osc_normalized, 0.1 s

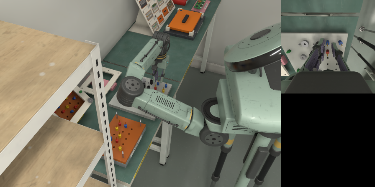R 456 -415 46, 0 0 -100, -95 32 0, 21. Base. Camera 451 755 1094, 6 -71 -71, -100 -8 0

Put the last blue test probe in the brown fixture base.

[0.000, 0.000, 0.000, 0.000, 0.000, 0.000, 0.65, 0.000, 0.000, 0.000]
